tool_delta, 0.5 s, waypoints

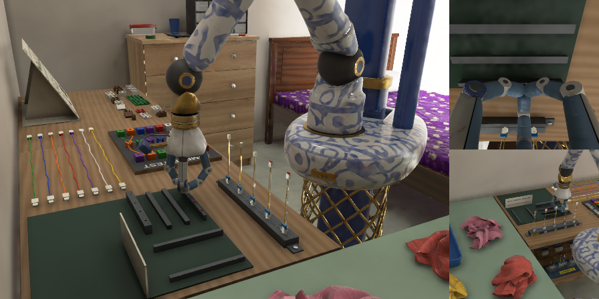R -80 403 805, 0 100 0, 7 0 100, 0, tips 0 -8 133, 7 4 133, -7 4 133. Camera 430, 0 36 93, 100 -1 0

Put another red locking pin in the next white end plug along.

R457468430500500500501t500502498i496498497m504498497
